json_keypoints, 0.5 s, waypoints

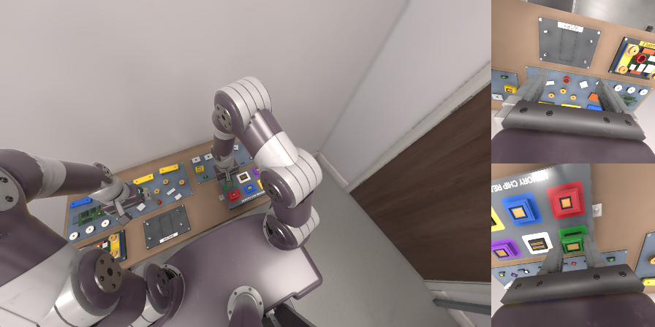R 360 -112 59, 0 0 -100, 0 100 0, 39. L 332 219 164, 0 0 -100, 0 100 0, 94. Base. Camera 5 -29 741, 49 -24 -84, -43 -90 0
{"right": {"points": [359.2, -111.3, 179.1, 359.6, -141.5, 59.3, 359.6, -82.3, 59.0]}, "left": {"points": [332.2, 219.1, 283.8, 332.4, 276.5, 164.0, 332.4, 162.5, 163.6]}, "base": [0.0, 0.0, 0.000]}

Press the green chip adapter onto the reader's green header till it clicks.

{"right": {"points": [359.4, -111.6, 175.1, 359.7, -136.0, 55.2, 359.6, -87.8, 55.1]}, "left": {"points": [332.1, 218.6, 284.4, 332.0, 275.8, 164.5, 332.0, 161.8, 164.4]}}
